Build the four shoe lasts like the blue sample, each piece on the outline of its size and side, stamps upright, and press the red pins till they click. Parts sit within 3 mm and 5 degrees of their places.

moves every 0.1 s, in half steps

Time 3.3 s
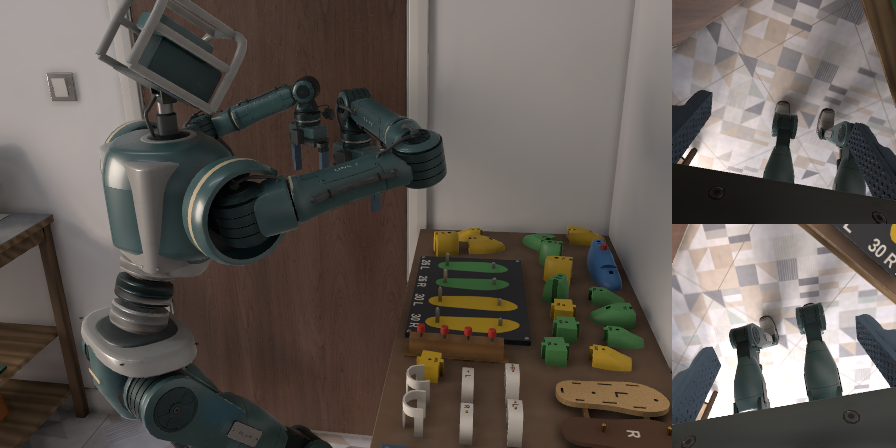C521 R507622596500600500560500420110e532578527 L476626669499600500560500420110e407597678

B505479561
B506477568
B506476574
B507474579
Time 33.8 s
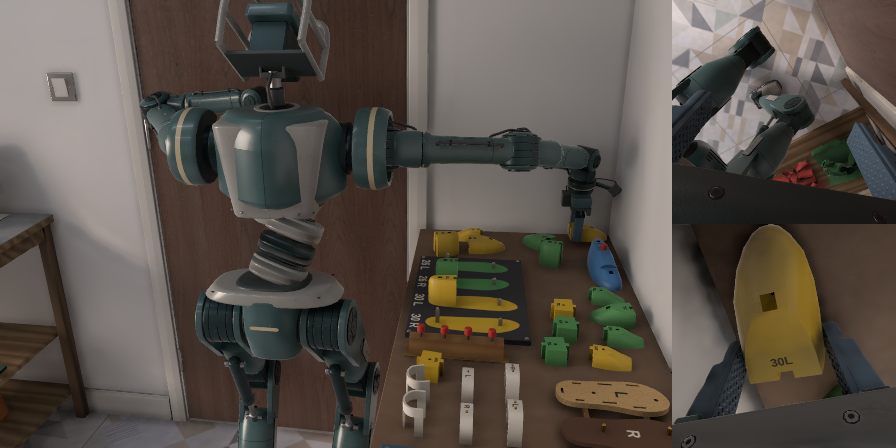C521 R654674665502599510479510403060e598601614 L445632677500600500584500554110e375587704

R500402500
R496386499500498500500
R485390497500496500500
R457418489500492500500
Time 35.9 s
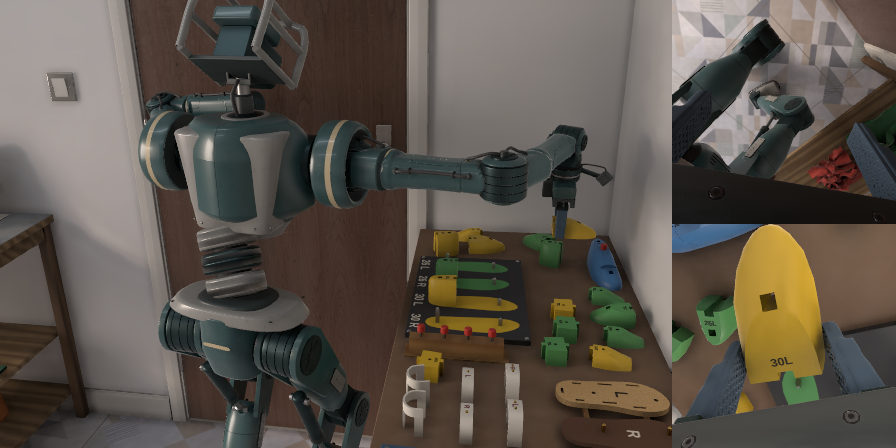C521 R620648600502599510470510405060e572594545 L443632659500600500594500533110e380587702

B458524441
B466519453
B478512469
B491505486
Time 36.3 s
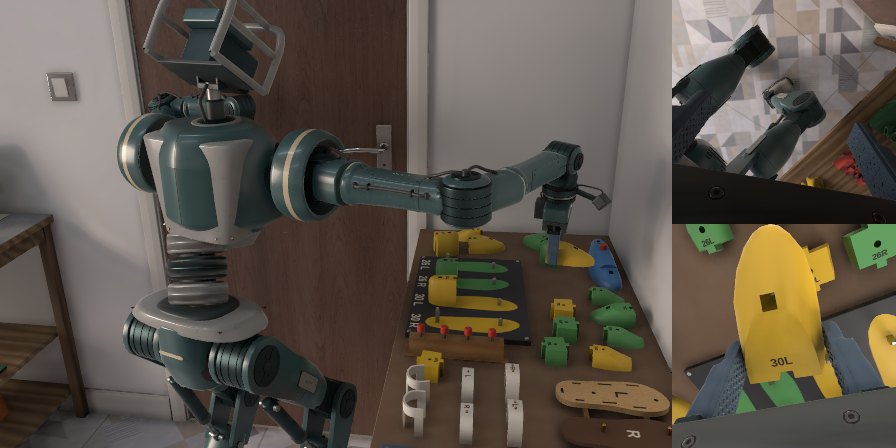C521 R607647570504599510459511409060e550594517 L439632650500600500598500522110e383587700

hold
hold
hold
hold
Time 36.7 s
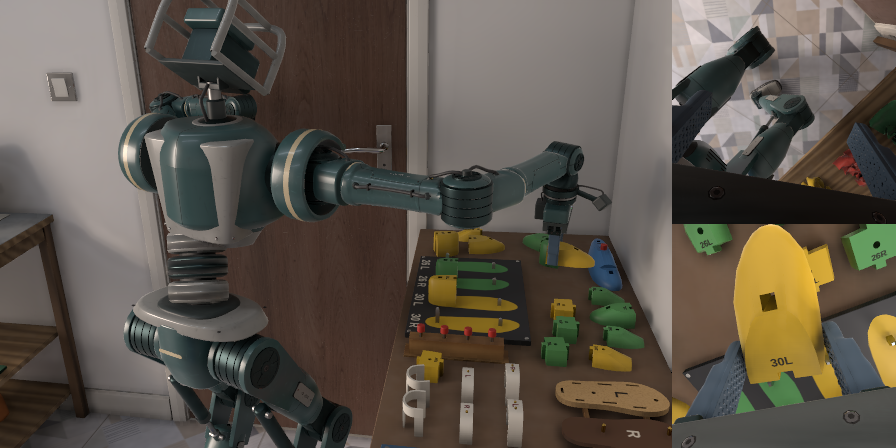C521 R608647570503600509459510409060e550594517 L439632651500600500598500522110e383587700

hold
hold
R492500502500498500500
R478500503500496500500
R448502507500490500500
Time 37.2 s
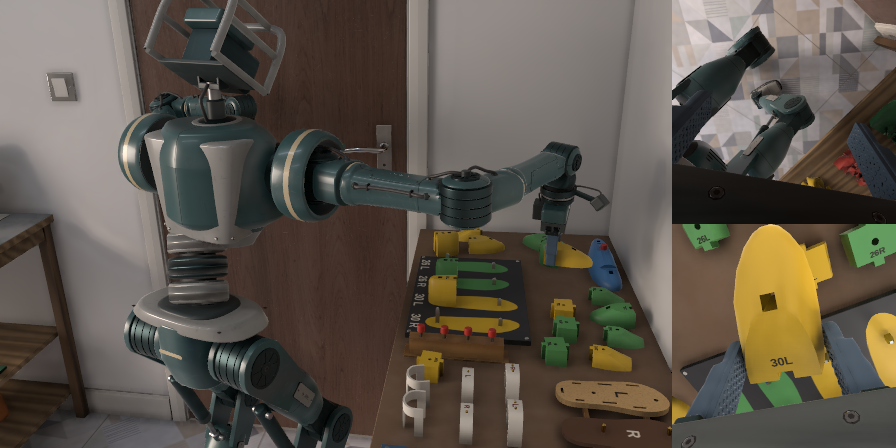C521 R606648571503600509461510409060e549594516 L439632651500600500598500522110e383587700

R418504509500486498500
R393506515500480498500
R384508515500478500500
R393512515500480502500e468502466
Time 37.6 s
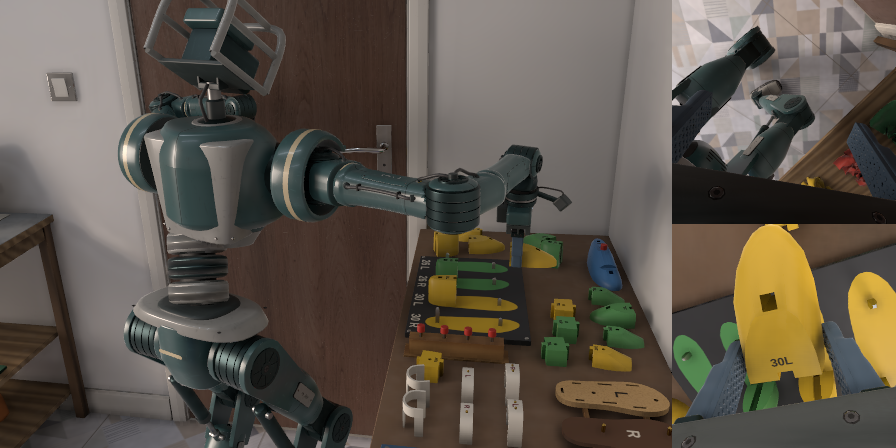C521 R586649574503599510473510404060e541593508 L439632651500600500598500522110e383587700

R412520511500484502500
R444538508500490500500
R474558504500494500500
R492570502
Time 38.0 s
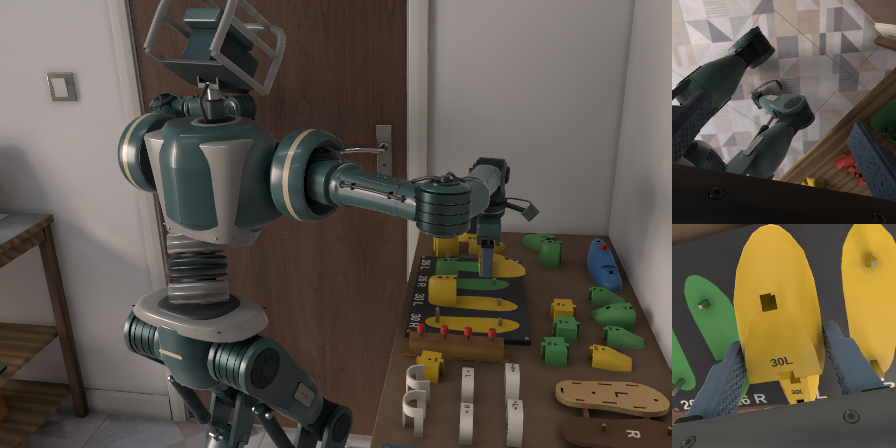C521 R573657575502599510481510402060e538593504 L439632651500600500598500522110e383587700

R498570500
R500550500
R500526500
R502508500
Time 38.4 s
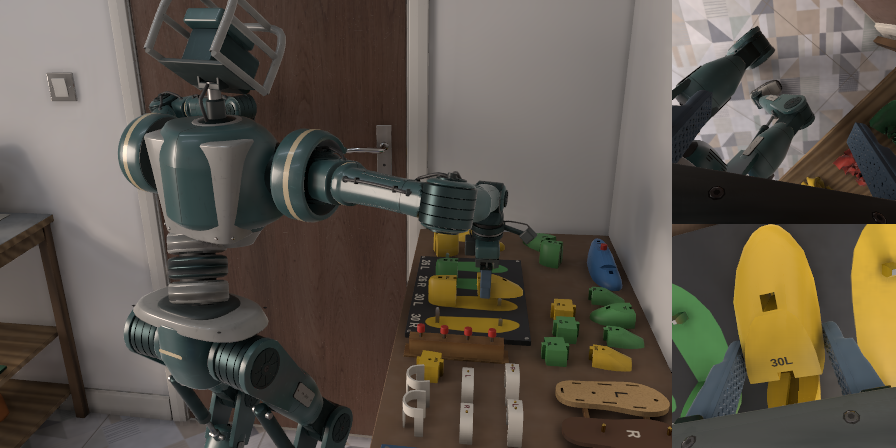C521 R572667575502599510481510402060e540592506 L439632651500600500598500522110e383587700

R500502500
hold
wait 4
R502498502
hold
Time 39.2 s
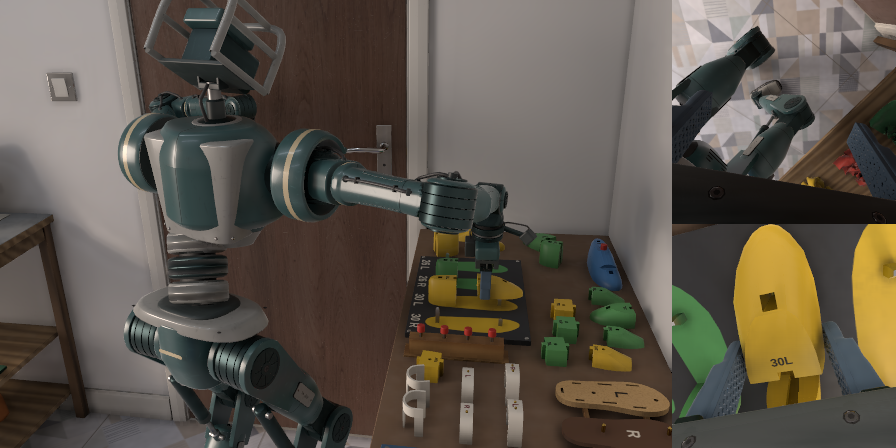C521 R573668576502599510481510402060e540592506 L439632651500600500598500522110e383587700

hold
hold
R493504506500506500500
R486510509500510500500
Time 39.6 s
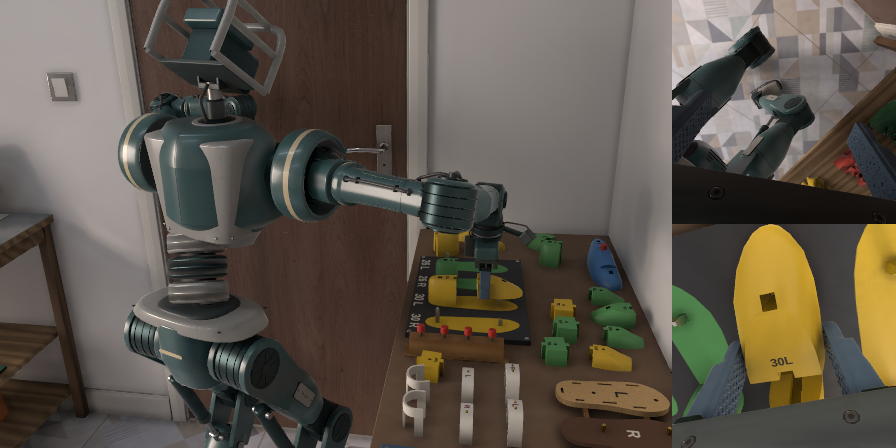C521 R572668576502599510479510403060e540592506 L439632651500600500598500522110e383587700

R488512509498508500500
R495512503
R498514502500502500500
R500518500
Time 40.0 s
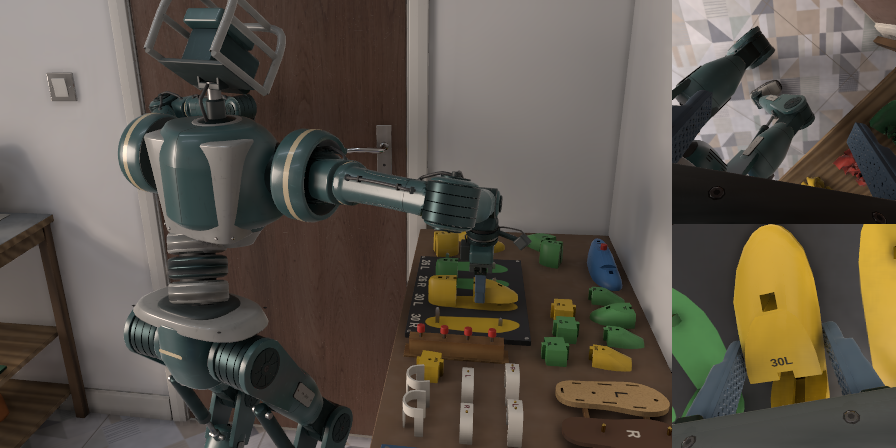C521 R571671577502600510476510403060e541592508 L439632651500600500598500522110e383587700

R500518500
R502518500
R502516500
R500512500
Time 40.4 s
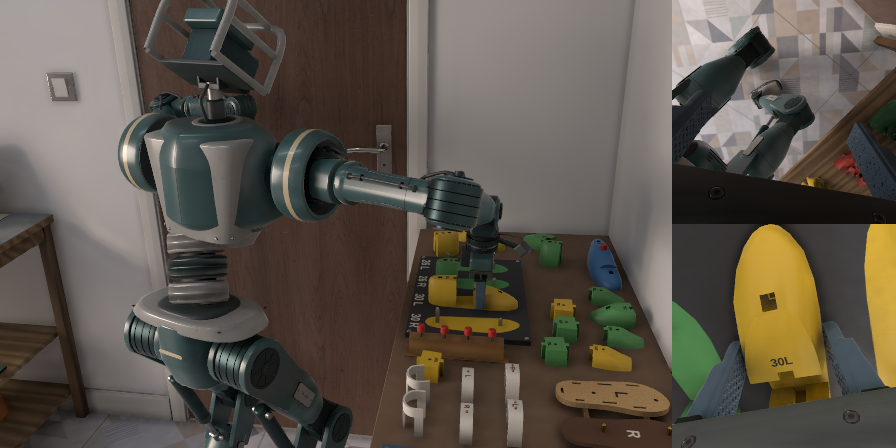C521 R571675577502600510476510403060e542592509 L439632651500600500598500522110e383587700

R500506500
hold
hold
R500500500
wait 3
R500500500500500500511
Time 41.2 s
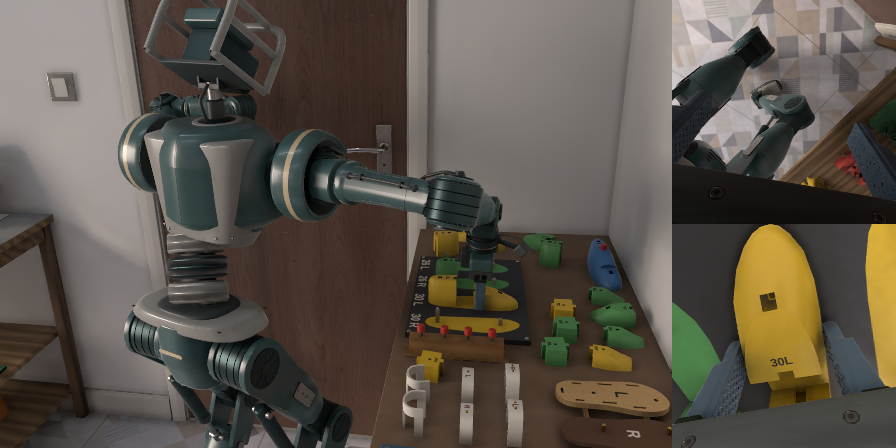C521 R571675577502600510476510403060e543592509 L439632651500600500598500522110e383587700

hold
hold
hold
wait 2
R500488500
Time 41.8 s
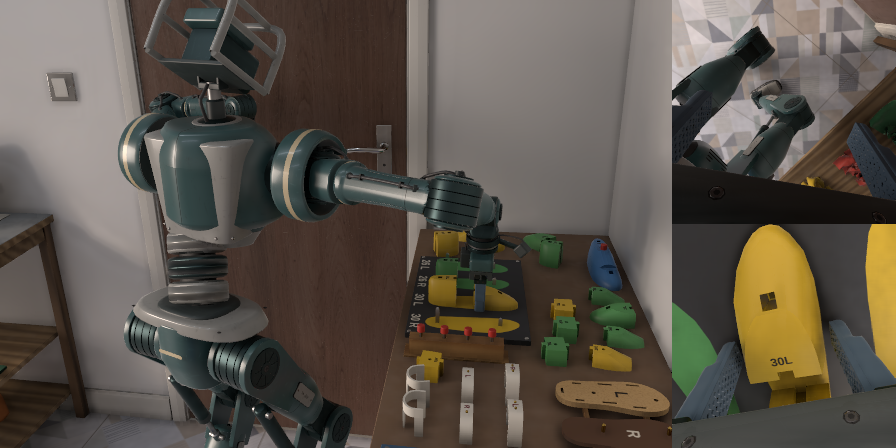C521 R571675577502600510476510403071e543592509 L439632651500600500598500522110e383587700

R500470500
R500436500
R502410500500500500497
R509410496
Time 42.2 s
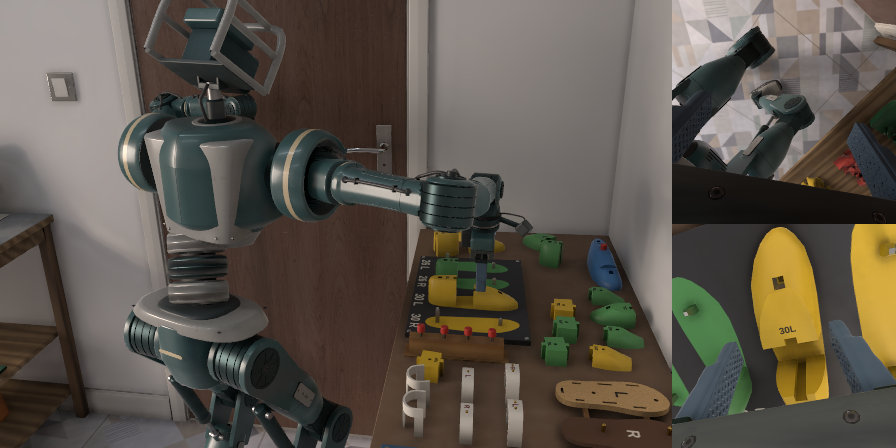C521 R571661577503599510476510404068e540592506 L439632651500600500598500522110e383587700

R525430491498500502500
R559460479497500503500
R594486470494498501500
R614502461492498502500e531510530
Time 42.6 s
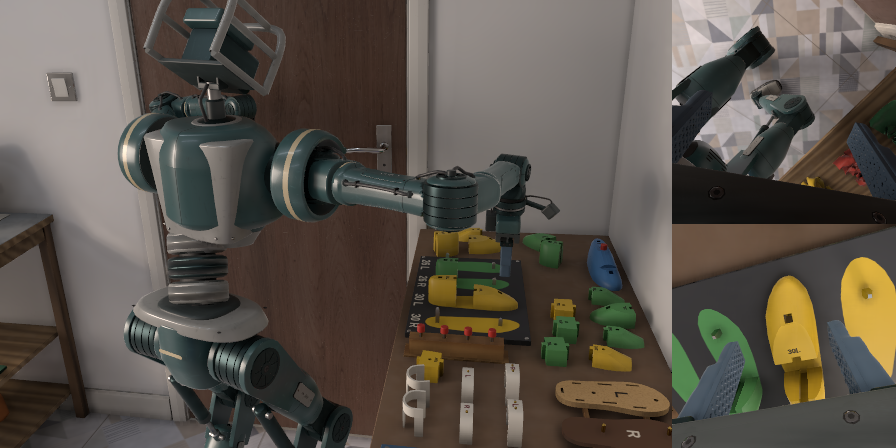C521 R586654572501600507476507403068e541592507 L439632651500600500598500522110e383587700

R622510457490500502500e537514541
R618524458492500500500
R605536463492500500500
R574534474494500499500
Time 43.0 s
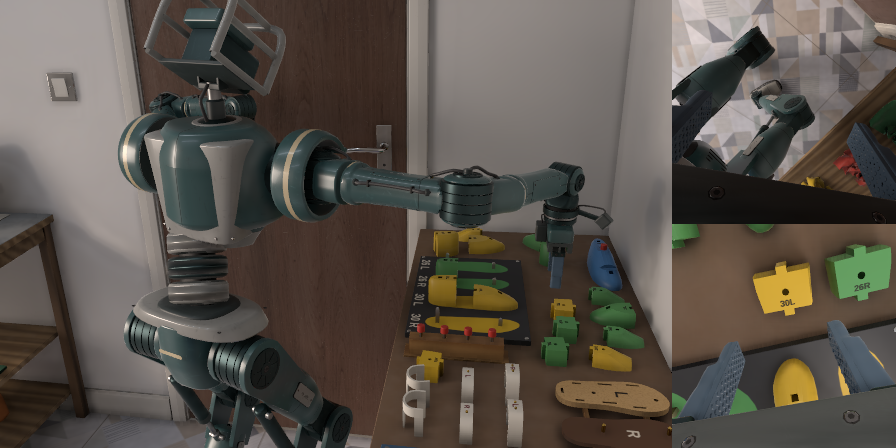C521 R608658564499600501476501403068e549594517 L439632651500600500598500522110e383587700

R540524485
R517512494
hold
hold
hold
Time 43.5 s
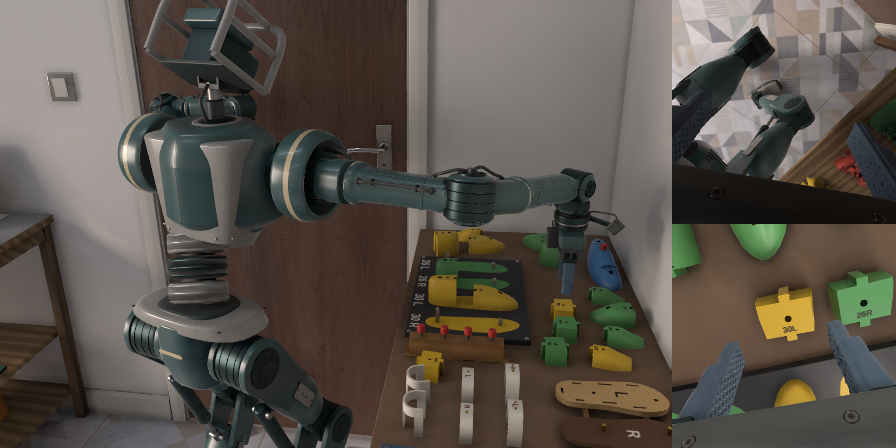C521 R612661562500600500476500403068e552595520 L439632651500600500598500522110e383587700

hold
hold
R500522498498500500500
R499544496
R499556496498500500500
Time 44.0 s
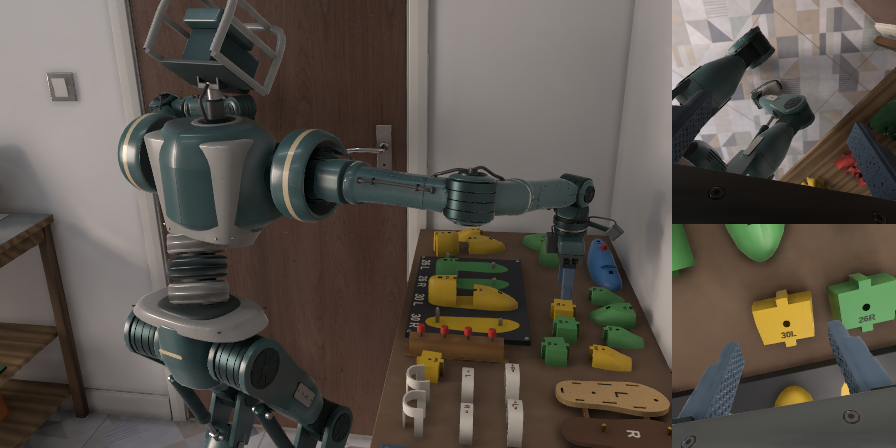C521 R612665562500600499476499403068e552595521 L439632651500600500598500522110e383587700

R500554498
R500550500
R500546500
R500534500
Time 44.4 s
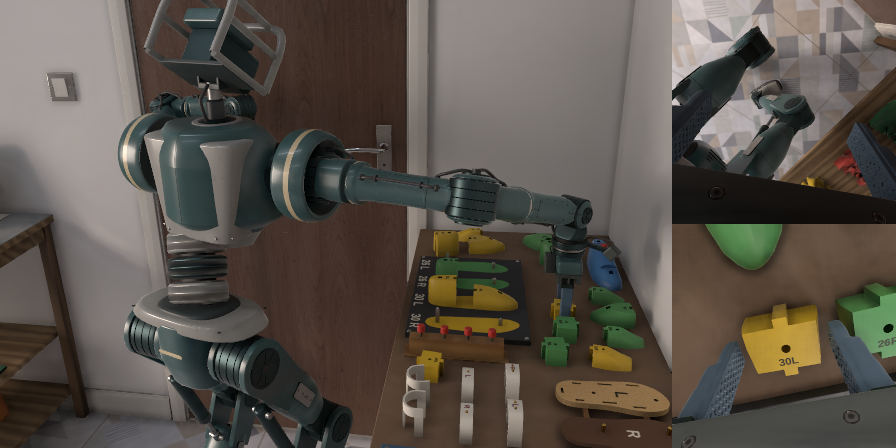C521 R612675562500600499476499403068e553596523 L439632651500600500598500522110e383587700

R500524498
R500512500
hold
hold
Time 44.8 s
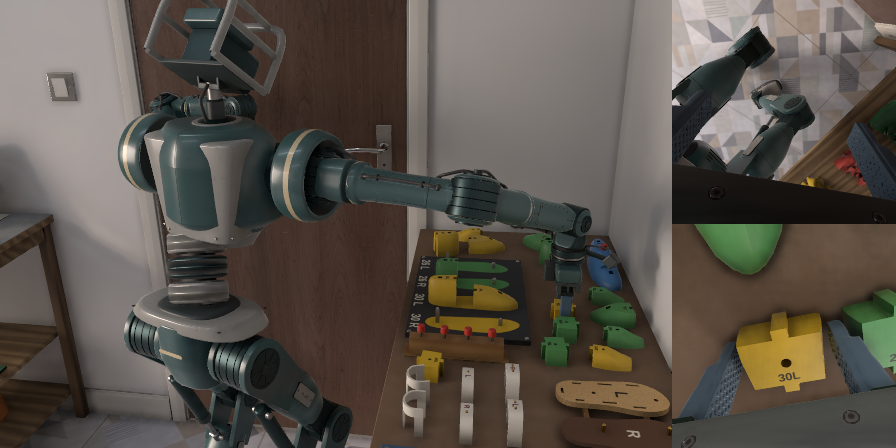C521 R612679562500600499476499403068e554597524 L439632651500600500598500522110e383587700

R500500500500500500476
hold
hold
hold
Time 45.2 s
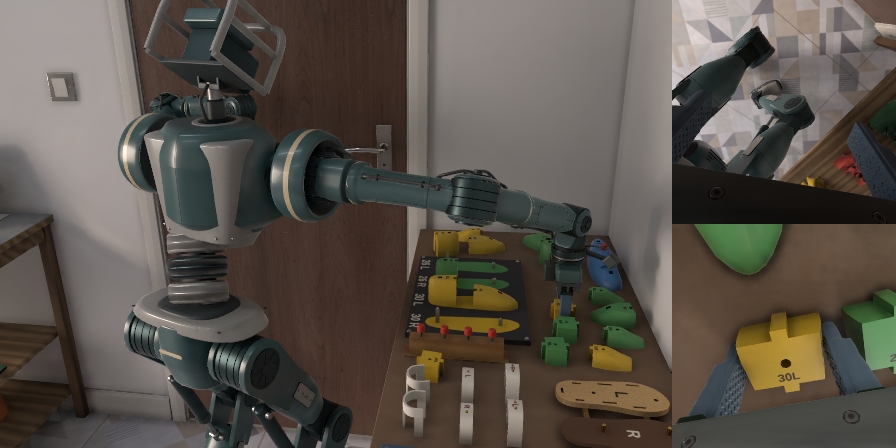C521 R612679562500600499476499403057e554597524 L439632651500600500598500522110e383587700

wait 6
R498486500
R498468500
R500434500
R500406498
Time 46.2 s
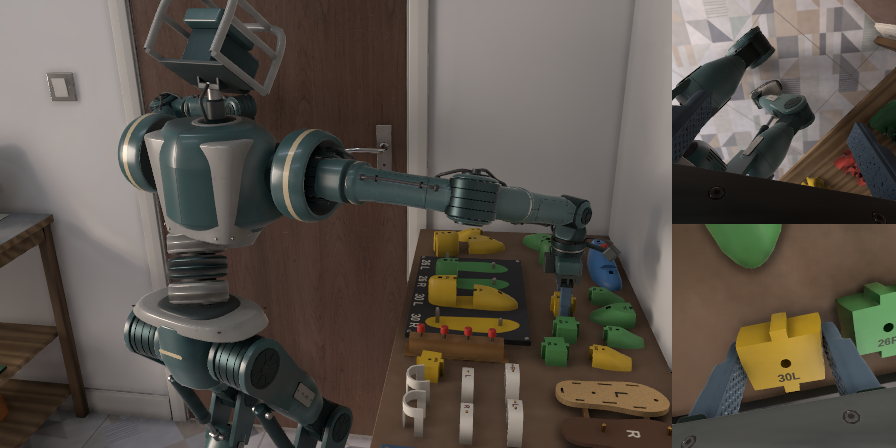C521 R611672562500600499476499403057e553596522 L439632651500600500598500522110e383587700

R492394502
R479404507
R447438518500498502500
R416472528e474496463
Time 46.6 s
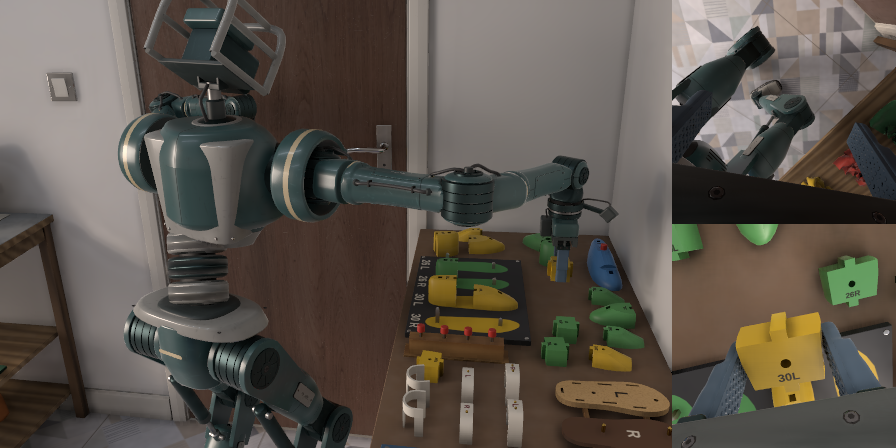C521 R606653564500600499477499403057e549593517 L439632651500600500598500522110e383587700

R390492538500496500500e471500459
R378498543500496500500
R370500544500496502500
R374504543500496502500
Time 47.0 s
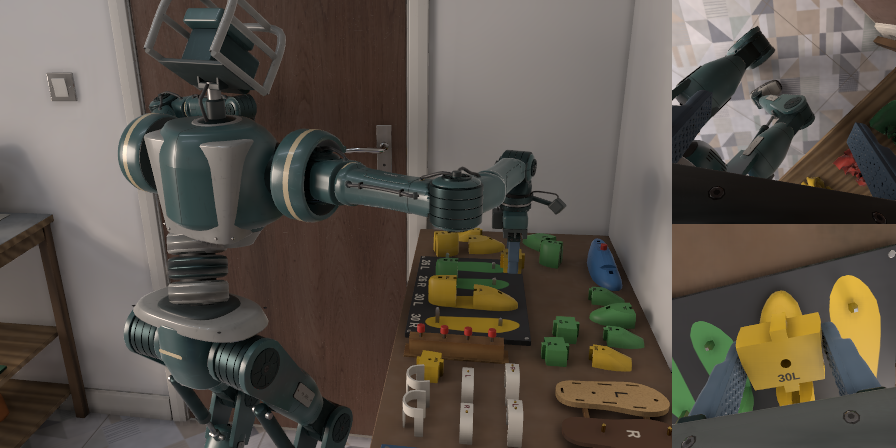C521 R582652572501600499479499402057e543593510 L439632651500600500598500522110e383587700

R388506539500496502500
R407510532500496502500
R443522518
R473534510
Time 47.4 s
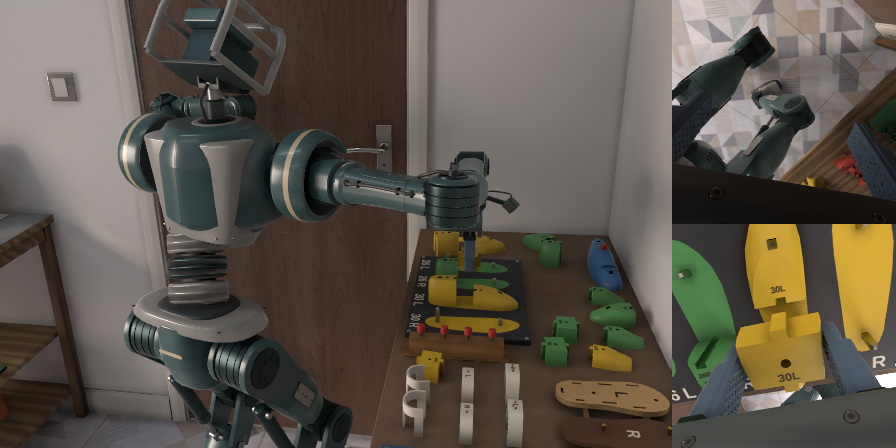C521 R563654579500600499482499402057e542592508 L439632651500600500598500522110e383587700

R493532504e505506503
R498522500
R500510500
R500504500
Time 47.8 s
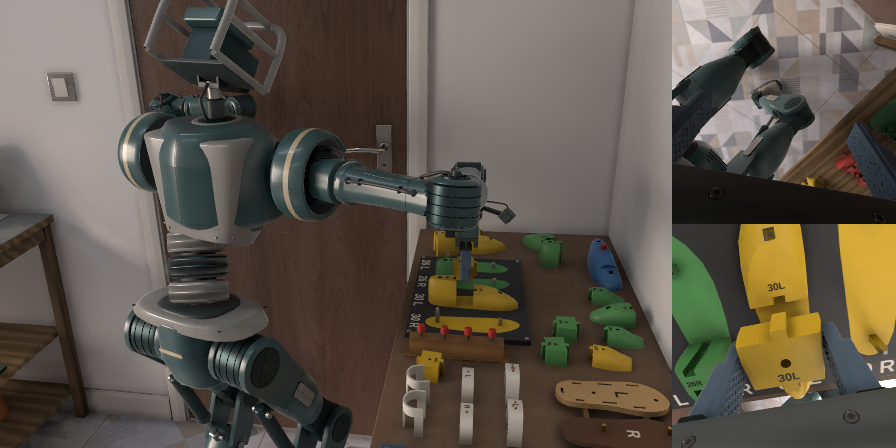C521 R562659579500600499482499402057e543592509 L439632651500600500598500522110e383587700

hold
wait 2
R502502500
R504504501
R504504501
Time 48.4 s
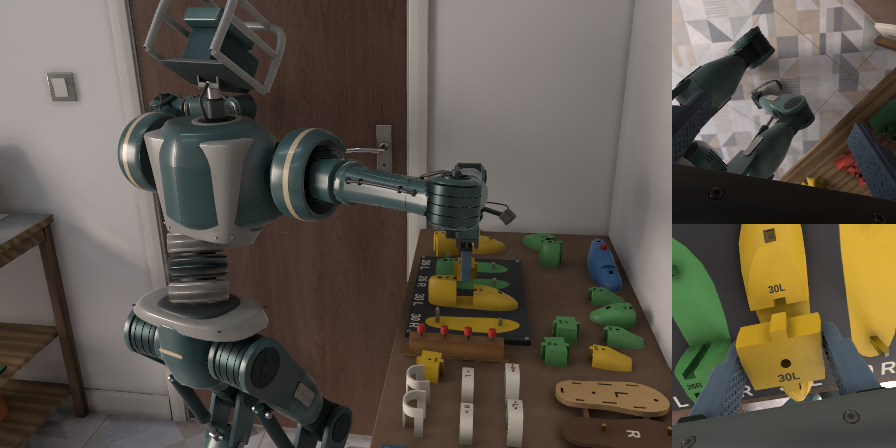C521 R563660579500600499482499402057e543592509 L439632651500600500598500522110e383587700

R502506500
R500510500
R500516500
R498522500
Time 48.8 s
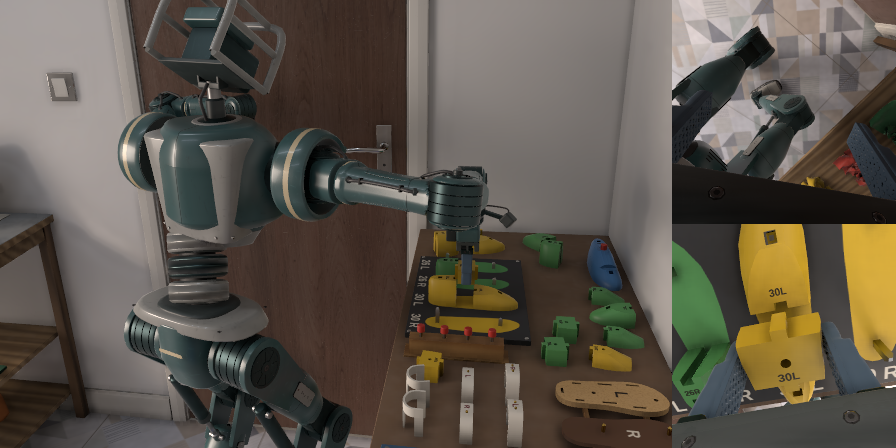C521 R563662579500600499482499402057e543592510 L439632651500600500598500522110e383587700

R498524500
R498522500
R498520500
R498518500
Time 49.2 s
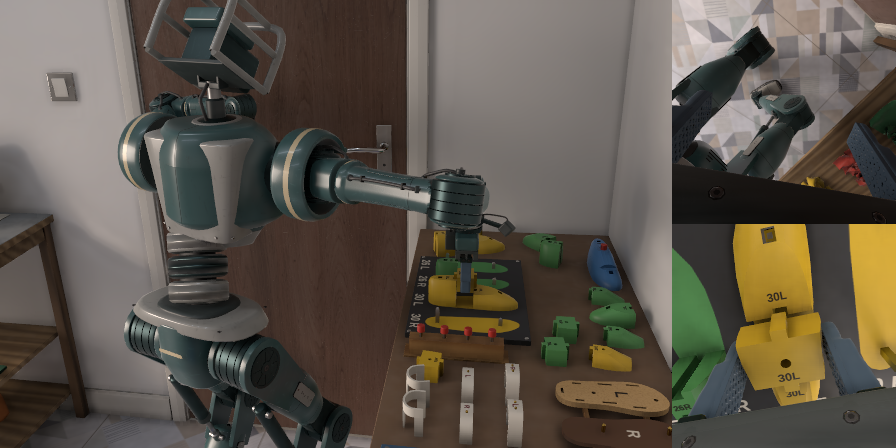C521 R563667579500600499482499402057e544592511 L439632651500600500598500522110e383587700

R500518500
R500520500
R500524500
R500528500
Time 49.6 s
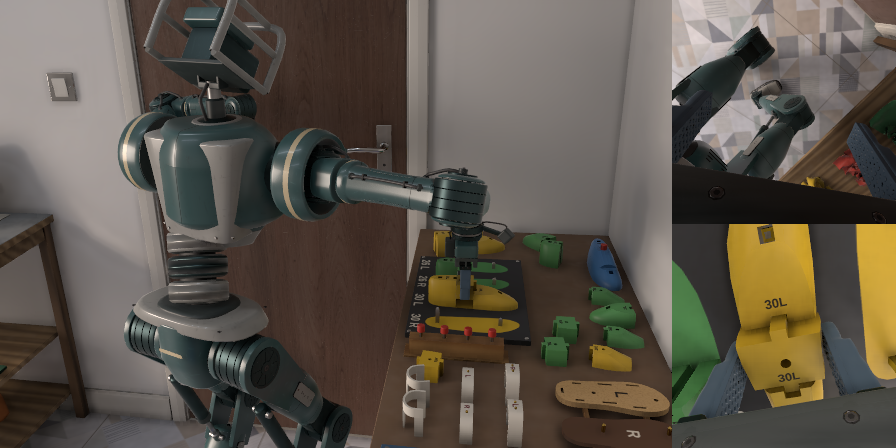C521 R563671579500600499482499402057e545592512 L439632651500600500598500522110e383587700

R500526500
R500520500
R500514500
R500508500
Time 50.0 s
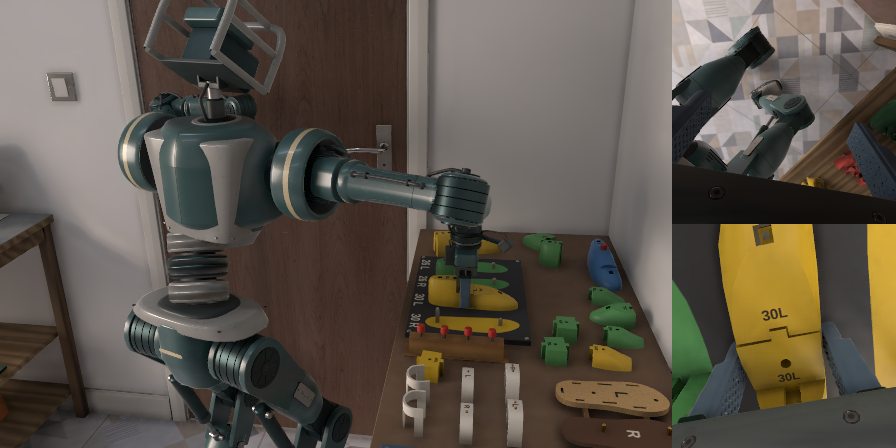C521 R563676579500600499482499402057e546593513 L439632651500600500598500522110e383587700

hold
hold
R500504500500502500510
hold
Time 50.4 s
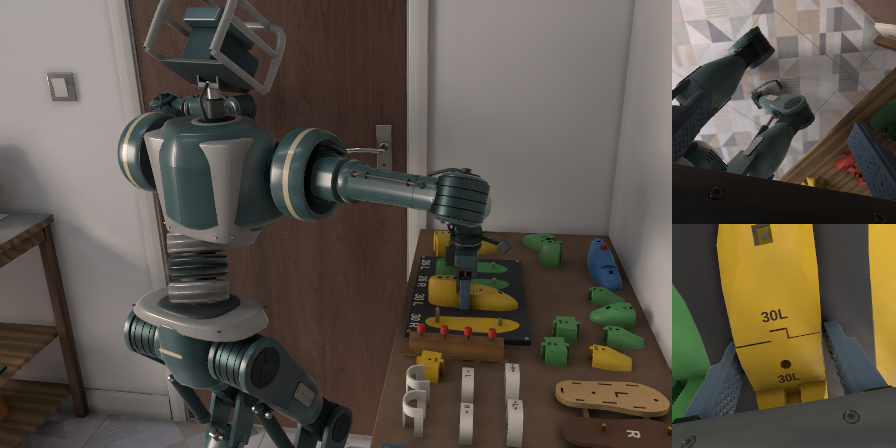C521 R563676579500600500481499402067e546593513 L439632651500600500598500522110e383587700

hold
hold
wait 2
R500486500
R500468500
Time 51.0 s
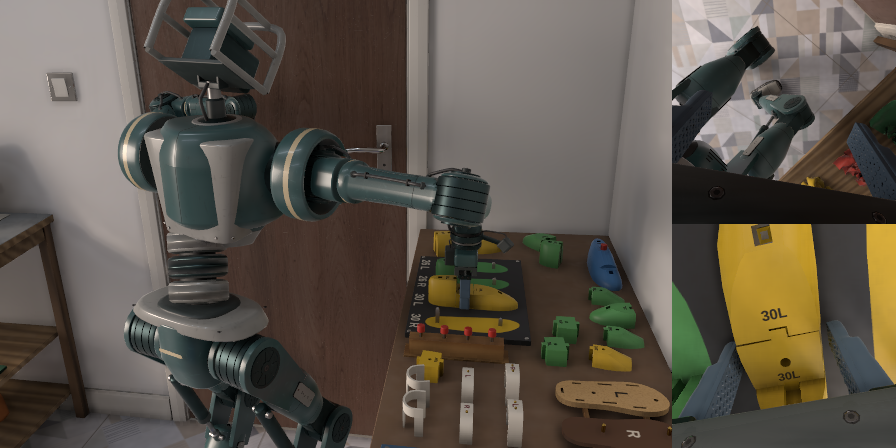C521 R563675579500600499481499402067e546593513 L439632651500600500598500522110e383587700

R500434500
R500410500e481502478
R502404508
R504418520500498500506
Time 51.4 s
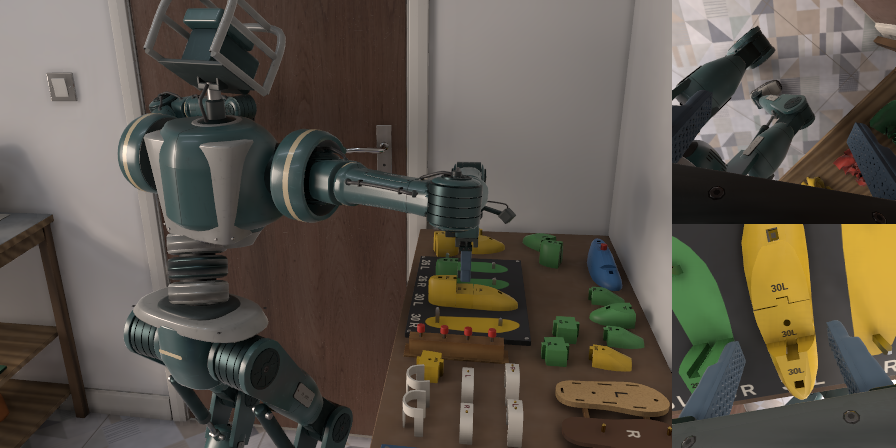C521 R563657580500600500481500402067e543593509 L439632651500600500598500522110e383587700

R513450550
R522478583
R530496610
R532500622500498500500
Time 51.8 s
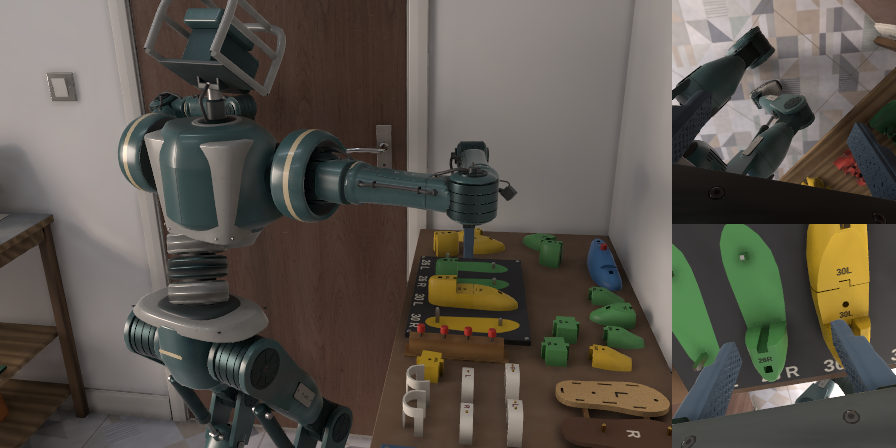C521 R568653598500600499482499402073e553595523 L439632651500600500598500522110e383587700

R532500628
R534500630e543512626
R534500630502498500500e531506626
R534500628e519506627
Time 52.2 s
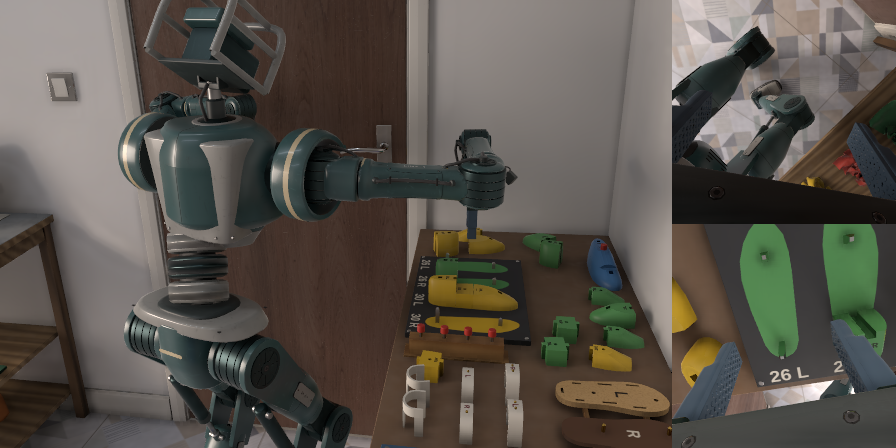C521 R575653625499600500483499401073e563598549 L439632651500600500598500522110e383587700

R534504628e508508631
R533510626502498498500e497504628
R532528618e486508626
R529538604502498498500e477516613
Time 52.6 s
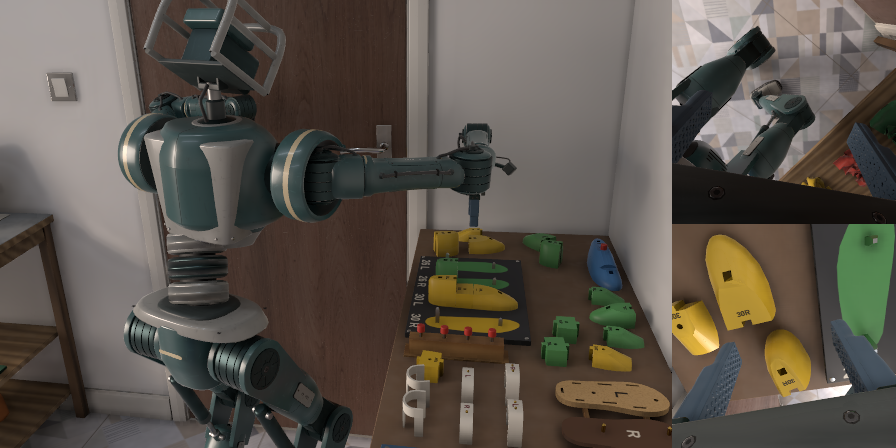C521 R582656650500600500484499401073e563600576 L439632651500600500598500522110e383587700

R522536573
R514524538
R509512512
R503504503
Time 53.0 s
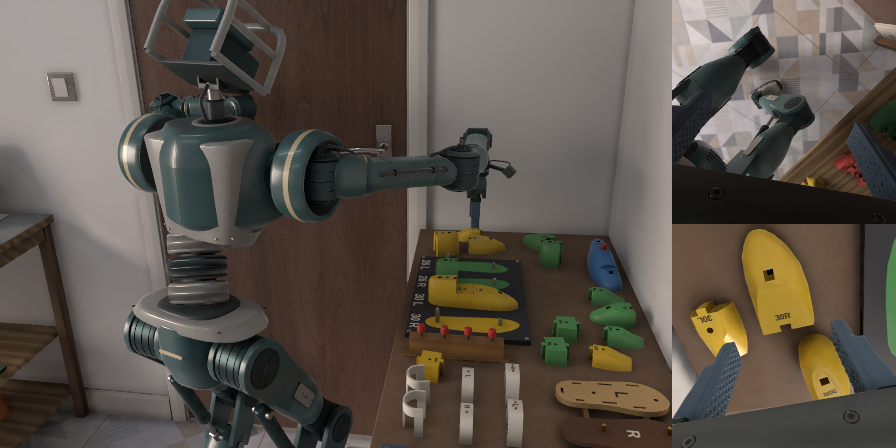C521 R585661658500600500485500401073e559602588 L439632651500600500598500522110e383587700

hold
hold
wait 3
R502500500
hold
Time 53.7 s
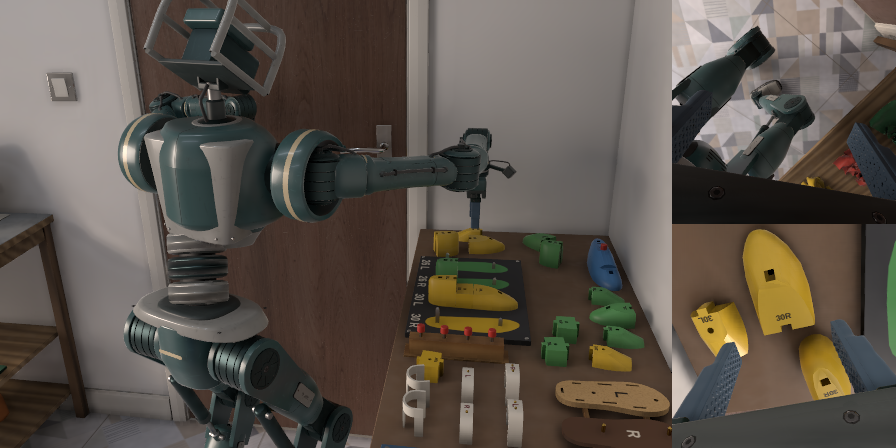C521 R585661658500600500485500401073e559602588 L439632651500600500598500522110e383587700

hold
hold
R504506499
R508514498
R506518499
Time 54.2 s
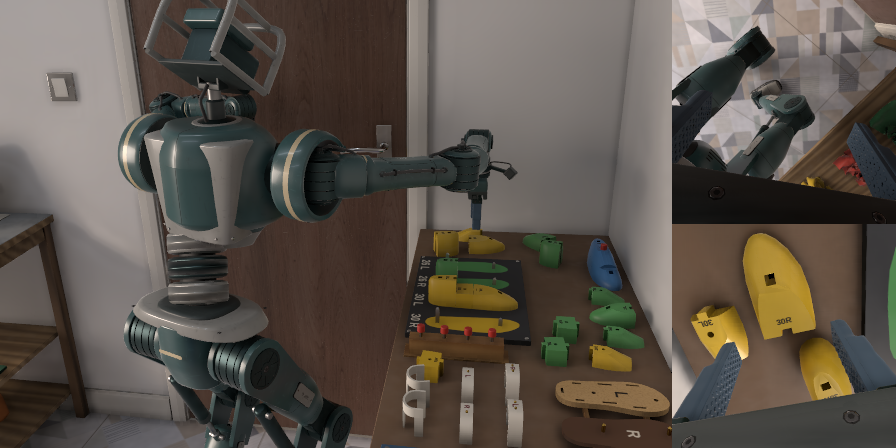C521 R586662658500600500485500401073e559602588 L439632651500600500598500522110e383587700

R502522500
R500536500
R500554500
R500560500
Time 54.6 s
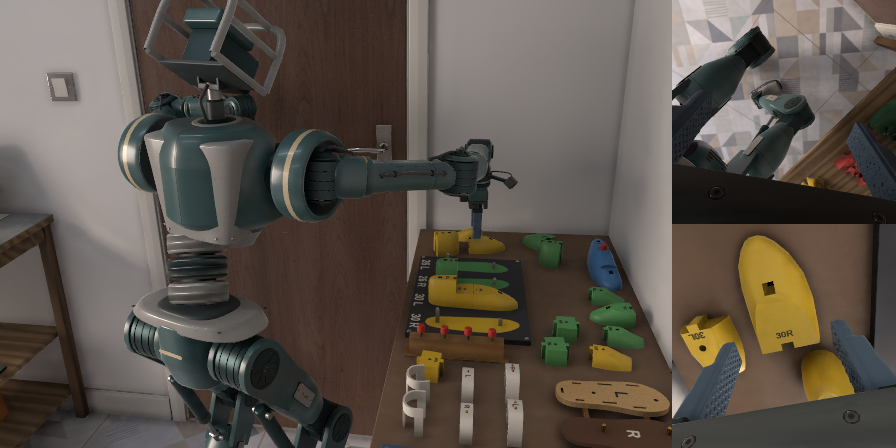C521 R586669658500600500485500401073e558605589 L439632651500600500598500522110e383587700

R500554498
R500540498
R500528500
R500516500
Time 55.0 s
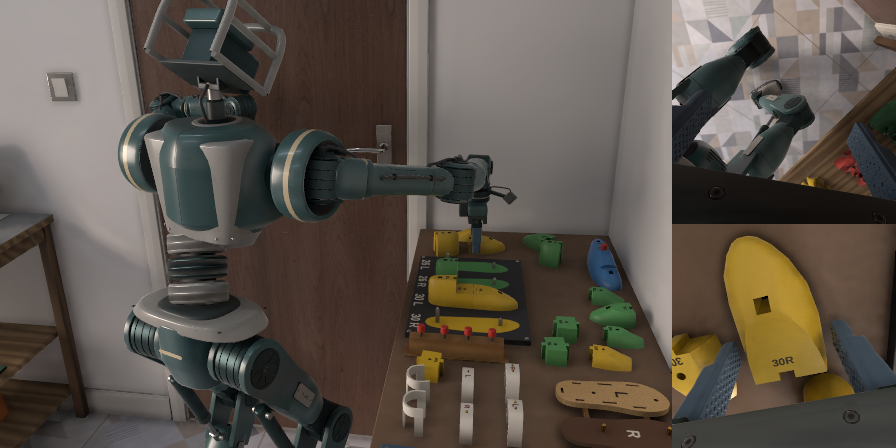C521 R586678657500600500485500401073e557609590 L439632651500600500598500522110e383587700

hold
hold
R500498500500502500474
hold
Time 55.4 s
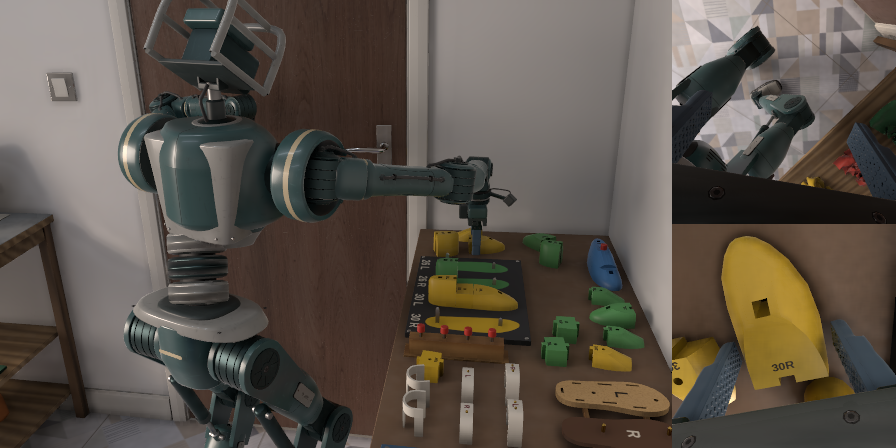C521 R586679657501600500484500401069e557610590 L439632651500600500598500522110e383587700

hold
hold
hold
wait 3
R500488500
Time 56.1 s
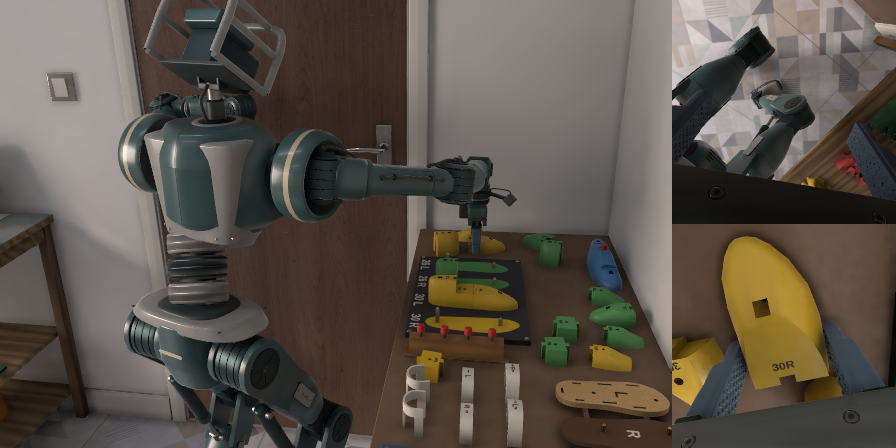C521 R586679657500600500484500401060e557610590 L439632651500600500598500522110e383587700

R500470500
R500434502
R500406500
R499394494
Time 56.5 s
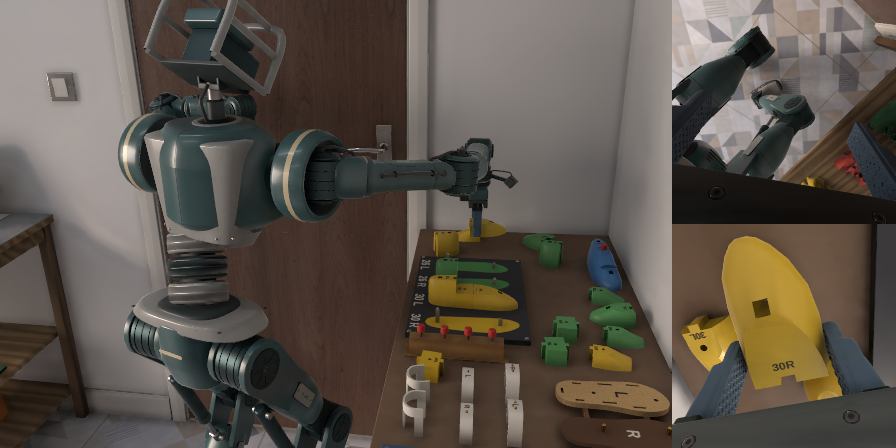C521 R586664657501600500484500401060e559605588 L439632651500600500598500522110e383587700

R496402482
R492430453
R489462421
R485486393
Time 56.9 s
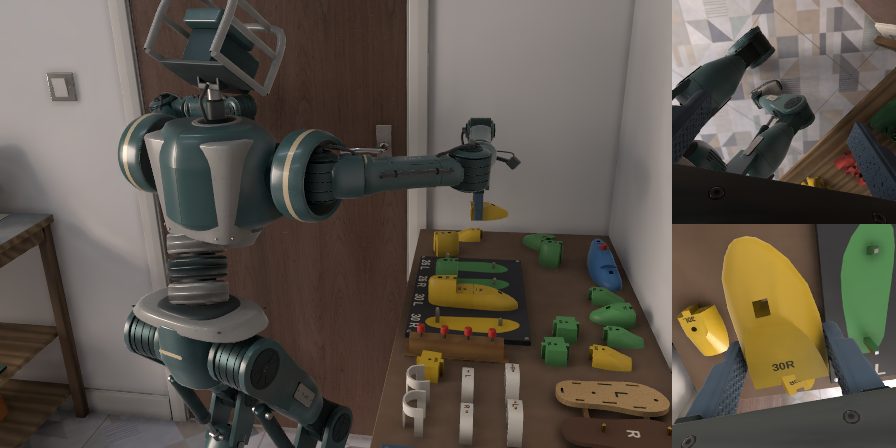C521 R584652646501600500484501401060e562599577 L439632651500600500598500522110e383587700

R480496378498502502500
R478502370498504502500
R478502370
R478502368
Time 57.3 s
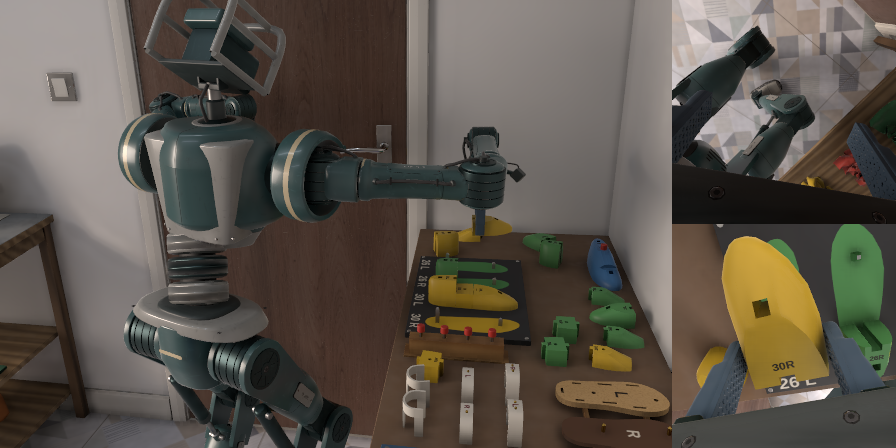C521 R579651619500600500482500402060e563598550 L439632651500600500598500522110e383587700

R478502370500502500500
R478502368
R478500368498502500500
R478500370498502502500
